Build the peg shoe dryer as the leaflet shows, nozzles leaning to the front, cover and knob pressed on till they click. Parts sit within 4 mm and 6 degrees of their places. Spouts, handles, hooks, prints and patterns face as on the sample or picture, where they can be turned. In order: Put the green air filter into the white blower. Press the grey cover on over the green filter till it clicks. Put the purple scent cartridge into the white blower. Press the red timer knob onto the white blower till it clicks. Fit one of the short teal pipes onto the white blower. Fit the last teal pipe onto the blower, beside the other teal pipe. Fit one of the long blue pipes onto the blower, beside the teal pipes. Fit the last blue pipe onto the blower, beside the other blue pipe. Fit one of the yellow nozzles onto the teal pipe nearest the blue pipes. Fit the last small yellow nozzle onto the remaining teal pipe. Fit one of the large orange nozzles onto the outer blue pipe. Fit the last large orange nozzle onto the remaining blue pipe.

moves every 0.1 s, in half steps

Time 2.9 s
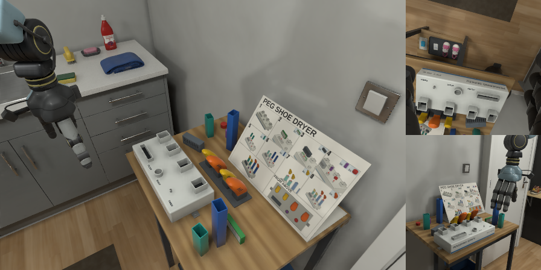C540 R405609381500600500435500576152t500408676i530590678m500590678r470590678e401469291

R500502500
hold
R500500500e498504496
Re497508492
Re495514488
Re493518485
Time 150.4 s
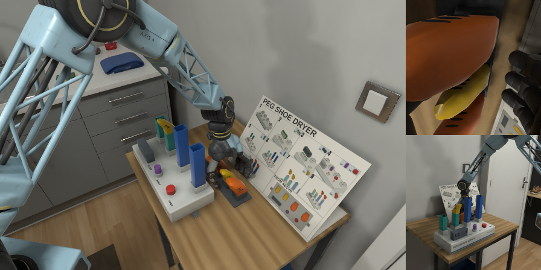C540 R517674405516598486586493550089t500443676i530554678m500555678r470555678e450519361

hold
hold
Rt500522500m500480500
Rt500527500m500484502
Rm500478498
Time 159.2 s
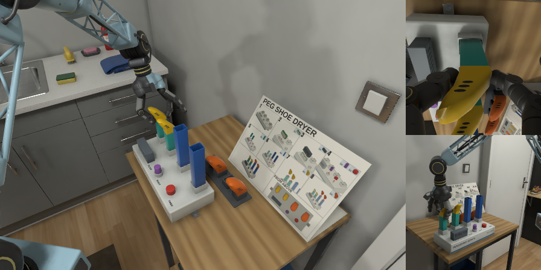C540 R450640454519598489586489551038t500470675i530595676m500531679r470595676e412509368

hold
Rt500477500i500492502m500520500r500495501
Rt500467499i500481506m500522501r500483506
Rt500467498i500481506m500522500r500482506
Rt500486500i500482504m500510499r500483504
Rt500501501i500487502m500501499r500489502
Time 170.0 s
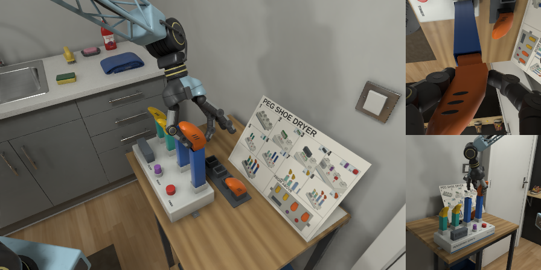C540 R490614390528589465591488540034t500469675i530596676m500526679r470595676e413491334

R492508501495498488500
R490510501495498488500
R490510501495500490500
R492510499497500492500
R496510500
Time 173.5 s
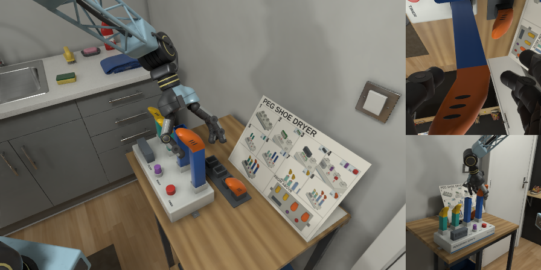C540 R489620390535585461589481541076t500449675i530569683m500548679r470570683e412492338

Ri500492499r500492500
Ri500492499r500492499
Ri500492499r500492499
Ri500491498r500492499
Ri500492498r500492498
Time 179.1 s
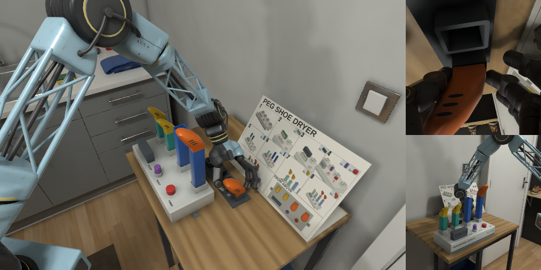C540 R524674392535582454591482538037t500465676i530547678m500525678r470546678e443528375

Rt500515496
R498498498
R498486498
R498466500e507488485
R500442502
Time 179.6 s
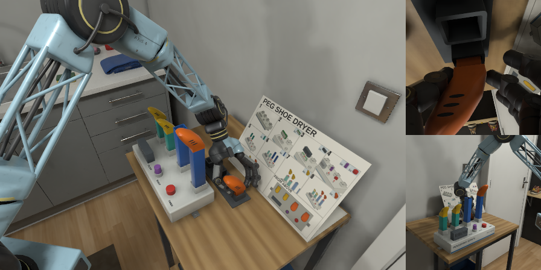C540 R524669392535582454591482538036t500466676i530547678m500525678r470546678e443526373

R502426504500500502500
R501410512502500504500
R500400520
R490394525502500504500
R476398530e484468467
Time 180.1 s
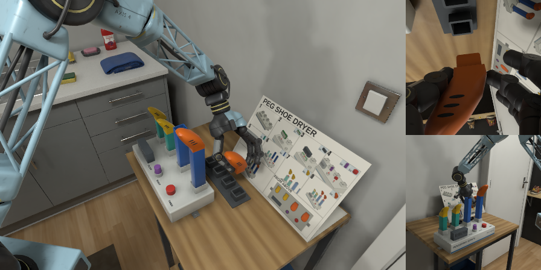C540 R523644397532584456591485538036t500466676i530547678m500525678r470546678e438514363

R462402531500500504500
R450410528500502504500
R438416529502502504500
R434426527502500504500
R455456515
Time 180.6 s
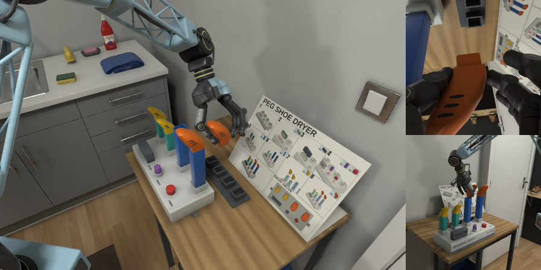C540 R509622405530585457592487538036t500466676i530547678m500525678r470546678e428504354

R482486505
hold
hold
R461474509500500502500t500507499i500531500m500489497r500532501
R426450520502500504500t500523493i500572483m500465485r500573484
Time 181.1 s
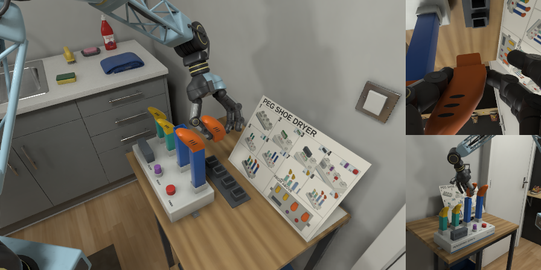C540 R504618406528586457592489538037t500465676i530563680m500526679r470562680e426503353

R406440525t500538484i500560487m500446467r500560487
R406446523502500504500t500543480i500528491m500440459r500528491
R412458523i500496503r500496502
R418470518500502504500t500541481i500492505
R433486513500502504500i500492505r500493504
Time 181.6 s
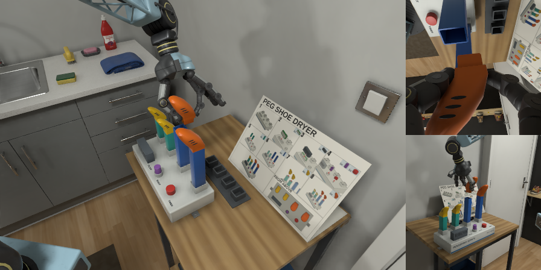C540 R481606412526587458592491538034t500468675i530603673m500525678r470603672e415497347

R451498508i500494503r500493503
R476502504500500502500
Ri500496502r500495502
R496500498
Ri500497501r500498501
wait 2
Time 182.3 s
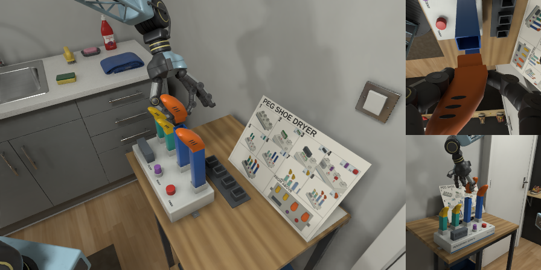C540 R476606413525587458592492538034t500468675i530595676m500525678r470595676e413496347

R496510500500498502500
R494520502500494504500
R494528500e517510511
R494528498
R496522498
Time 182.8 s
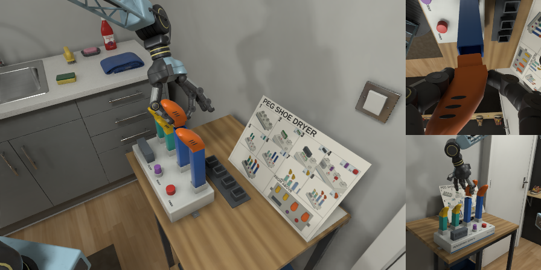C540 R476611413524588458591494540034t500468675i530595676m500525678r470595676e415497348

R498516500
R500510498
R502504496
hold
R500500498500500498500
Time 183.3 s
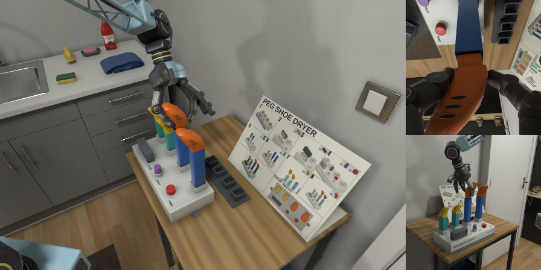C540 R476614413524588458591494540034t500468675i530595676m500525678r470595676e416498349

R498504500498500494500
R494506500497500490500
R490508501495500488500
R490508501495500488500
R492512501495500490500
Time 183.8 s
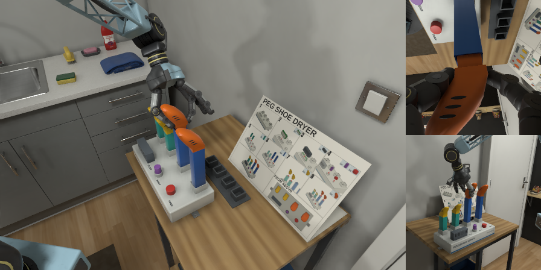C540 R476615414531584456591487540034t500468675i530595676m500525678r470595676e413499352

R494510500497500492500
R494510500
hold
hold
hold
R498510496
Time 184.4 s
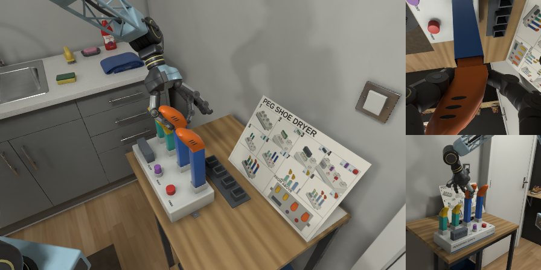C540 R475616414534582454590484540034t500468675i530595676m500525678r470595676e413500354

R500516494
R500520494
R498522496
R498522496
R498520496498500500500
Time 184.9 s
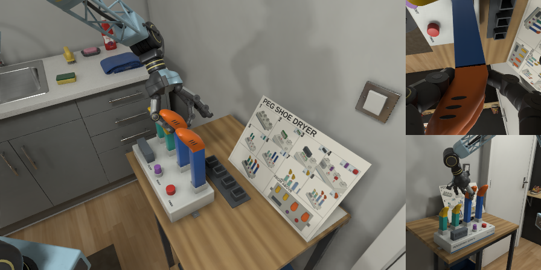C540 R475620414535582455590484540034t500468675i530595676m500526678r470595676e413500355

R498516496t500539482m500439458
R498514496500500500500
R498508496t500539482m500440460
R498504496
hold
R498504496
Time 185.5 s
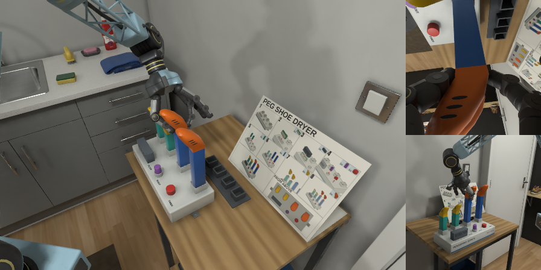C540 R475620414535582454590485541035t500468674i530595676m500526679r470595676e413501355

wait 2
Rt500521493m500465485
Rt500501500m500499500
Rt500499500m500500501
R500504496
Rt500499500m500499500
Rt500499500m500499499
Rt500495500i500502499m500504499r500502499
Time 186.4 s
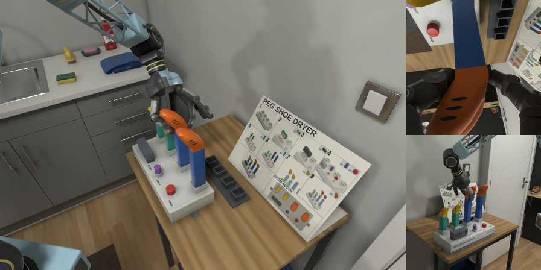C540 R475620414535582454590485541040t500466675i530595676m500529679r470595676e413501355

Rt500492500i500515492m500509498r500515492
Rt500491501i500517491m500510499r500517491
Rt500495501i500517490m500505499r500516490
Rt500499501i500515489m500501500r500515489
Rt500502500i500513490r500513490
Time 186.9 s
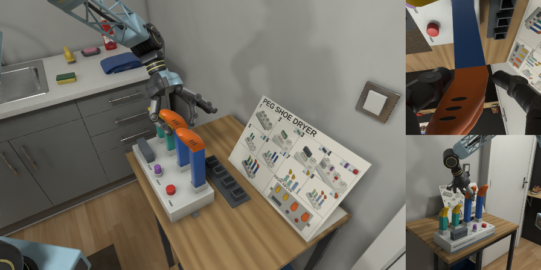C540 R475620414535582454590485541055t500458675i530616663m500537678r470616663e413501355

Rt500503500i500510492r500509493
Rt500503500r500505496
Rr500503498
R490490503t500496500m500505500
R479472510t500492500i500501499m500509500
R464452519t500489500m500512500
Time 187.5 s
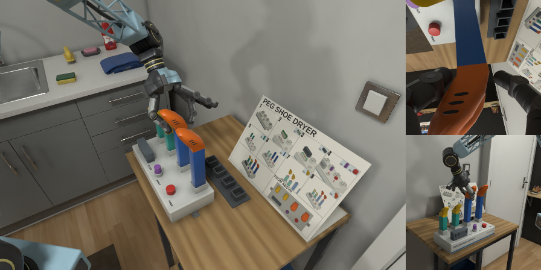C540 R474618415535582454590485541059t500458675i530624657m500540678r470625657e412500355

R452436524t500488500m500512500
R448426530502498500500t500487500m500512500
R449420536502494502500t500487500m500512500
R447422540506488506500t500487500m500512500
R443434542509478511500t500487500m500512500
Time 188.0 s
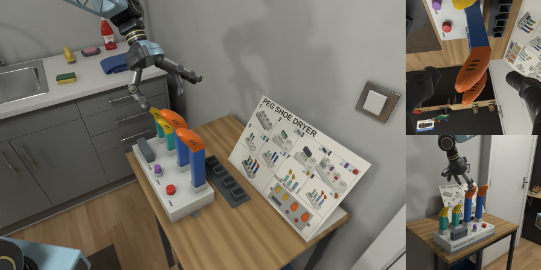C540 R461598424535584458588485545094t500441676i530625657m500558678r470625657e406496349

R433456535513472515500t500488500m500511500
R419480532513468519500t500490500m500509500
R413498532513468519500
R411506533511468519500
R413508534511470519500
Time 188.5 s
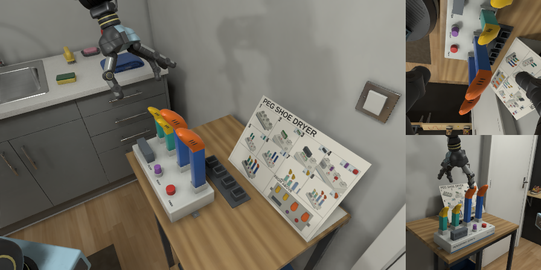C540 R440593434531592477574492567118t500429676i530625657m500570678r470625657e401492341

R413510534510470521500
R417508534508470521500
R425506532506472521500e510502505
R436504529505478518500
R452502522505484514500
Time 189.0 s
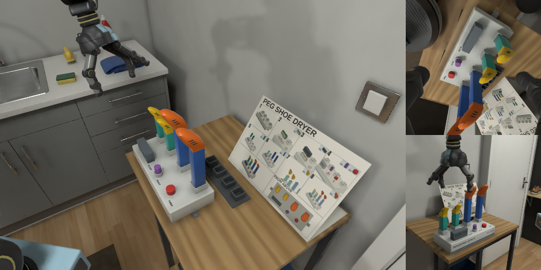C540 R420594443519598489555499584119t500428676i530625657m500570678r470625657e401492340

R467502516503488508500
R483502507
hold
hold
hold
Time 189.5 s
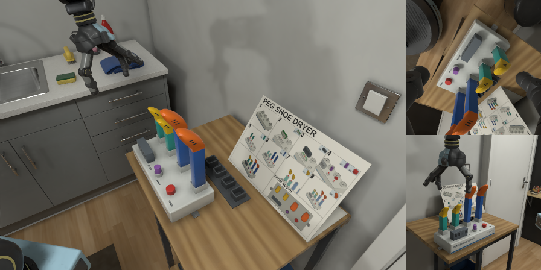C540 R416594445515598491550500586119t500428676i530625657m500570678r470625657e401492341

hold
hold
hold
hold
hold
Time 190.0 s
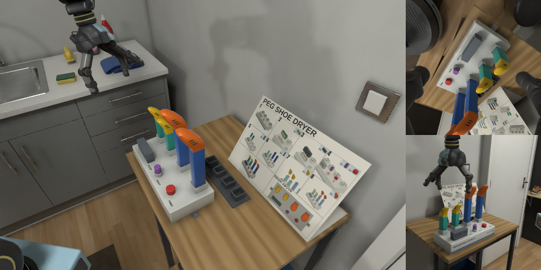C540 R416594445515598491550500586119t500428676i530625657m500570678r470625657e401492341

hold
hold
hold
hold
hold
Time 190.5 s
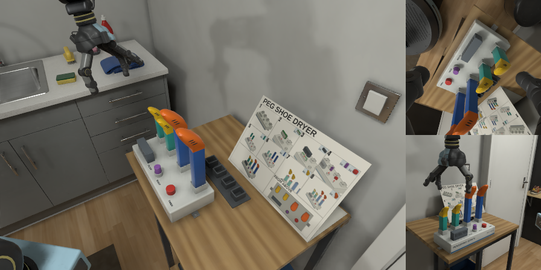C540 R416594445515598491550500586119t500428676i530625657m500570678r470625657e401492341

done
